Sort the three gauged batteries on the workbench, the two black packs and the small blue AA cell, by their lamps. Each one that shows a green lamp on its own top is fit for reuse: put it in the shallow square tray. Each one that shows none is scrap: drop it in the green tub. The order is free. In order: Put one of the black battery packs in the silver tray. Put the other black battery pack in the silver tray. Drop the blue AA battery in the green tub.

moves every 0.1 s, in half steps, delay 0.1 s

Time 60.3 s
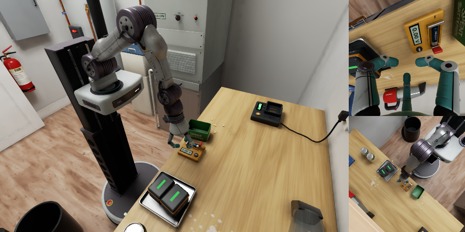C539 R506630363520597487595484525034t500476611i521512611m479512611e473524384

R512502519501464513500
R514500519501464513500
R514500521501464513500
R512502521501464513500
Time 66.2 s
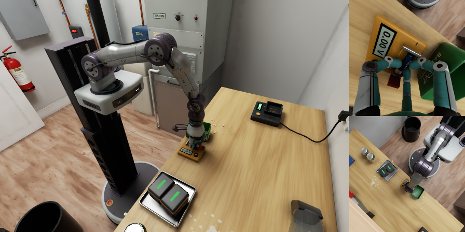C539 R518648380500600500550500587012t500482612i509505610m491505611e487544391

R496504499i498498499
R498506500i497498499m503498498
hold
hold
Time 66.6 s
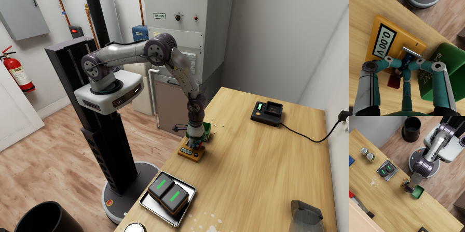C539 R518648380500600500550500587011t500482612i508505609m492505610e487544391

hold
R498492500
R496478499
R498462498
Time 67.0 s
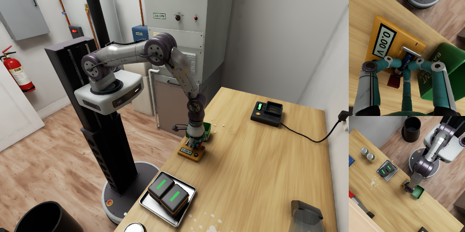C539 R518647380500600500550500587011t500482612i508505610m492505610e487543392

R498452500498500498500
R499448506498502491500
R497454514495504485500
R499468522493506476500
